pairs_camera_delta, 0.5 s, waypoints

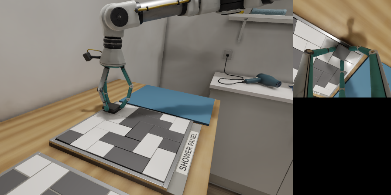R -126 28 639, -8 93 35, 40 -29 87, 52, tips 0 -31 199, 29 16 199, -29 16 199. Base. Camera 303, 8 -93 -36

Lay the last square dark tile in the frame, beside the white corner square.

position x=+0 y=+5 z=+2 rotation rx=+0.4 ry=+0.1 rz=+0.4 grip=+1 thumb thumb_x=+0 thumb_y=-1 thumb_z=+0 index index_x=+1 index_y=+1 index_z=+0 middle middle_x=-1 middle_y=+0 middle_z=+0 | base forward=+0 left=+0 turn_left=+0.0
